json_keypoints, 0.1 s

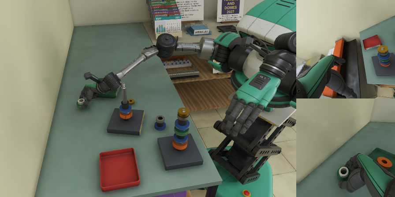R 747 -487 32, 60 -12 -79, -20 -98 0, 27, tips 15 17 124, 16 75 125, 6 45 63, -10 43 56, -22 42 51. L 530 172 281, 0 0 -100, -100 0 0, 96, tips 15 12 123, 21 -106 124, 4 -106 125, -13 -107 122, -28 -104 102. Base. Camera 1006 396 691, -48 -65 -59, -80 60 -1
{"right": {"points": [674.2, -472.4, 126.4, 751.4, -464.3, 31.9, 741.8, -510.4, 31.9], "thumb": [15.4, 17.5, 124.4], "index": [15.9, 74.5, 125.4], "middle": [6.2, 44.7, 63.0], "ring": [-10.0, 43.0, 55.8], "little": [-22.0, 42.1, 50.6]}, "left": {"points": [529.8, 171.5, 400.7, 471.6, 171.6, 280.8, 587.6, 171.6, 280.6], "thumb": [15.1, 12.0, 123.1], "index": [21.1, -105.7, 124.2], "middle": [4.0, -106.2, 125.3], "ring": [-12.5, -106.9, 121.5], "little": [-28.1, -104.4, 102.2]}, "base": [0.0, 0.0, 0.000]}

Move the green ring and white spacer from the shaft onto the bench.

{"right": {"points": [675.4, -472.8, 114.9, 751.0, -471.9, 20.3, 744.5, -503.6, 20.3], "thumb": [17.7, 38.4, 120.4], "index": [17.8, 54.7, 121.0], "middle": [6.3, 44.7, 62.9], "ring": [-10.1, 43.2, 55.8], "little": [-21.4, 41.6, 50.9]}, "left": {"points": [529.7, 171.5, 400.8, 471.5, 171.6, 280.9, 587.5, 171.7, 280.7]}, "base": [0.1, 0.1, 0.000]}
